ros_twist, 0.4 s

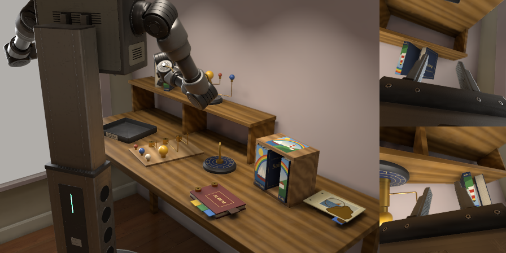R 574 -93 298, 73 8 -68, -11 99 -1, 48. L 552 257 324, 73 -24 -64, 32 95 0, 59. Base. Camera -1219 -858 788, 88 33 -35, 35 -93 0

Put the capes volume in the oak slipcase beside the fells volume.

right_twist: {linear: {x: 0.160, y: 0.164, z: 0.073}, angular: {x: 0.00, y: 0.04, z: -0.07}}
right_gripper: {position: 0.055}
left_twist: {linear: {x: 0.000, y: 0.000, z: 0.000}, angular: {x: 0.00, y: 0.00, z: 0.00}}
left_gripper: {position: 0.059}
cmd_vel: {linear: {x: 0.000, y: 0.000}, angular: {z: 0.000}}
